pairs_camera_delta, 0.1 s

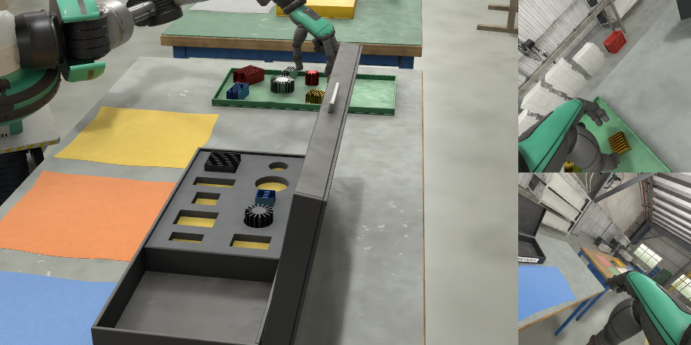R -646 -149 1209, 18 98 6, 35 -1 -94, 96, tips 15 -12 123, 21 106 124, 4 106 125, -13 107 122, -28 104 102. L 124 -239 1857, 0 89 46, -90 -20 38, 54, tips 15 -13 124, 24 -81 125, 6 -82 125, -10 -40 66, -22 -39 60. Base. Camera 719, -1 -89 -45

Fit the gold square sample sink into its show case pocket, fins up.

R: position x=+0 y=+0 z=+0 | L: position x=+8 y=+8 z=+19 rotation rx=+0.2 ry=+0.7 rz=-0.4 grip=+1 thumb thumb_x=+1 thumb_y=+1 thumb_z=+0 index index_x=+0 index_y=+0 index_z=+0 middle middle_x=+0 middle_y=+0 middle_z=+0 ring ring_x=+0 ring_y=+0 ring_z=+0 little little_x=+0 little_y=+1 little_z=-1
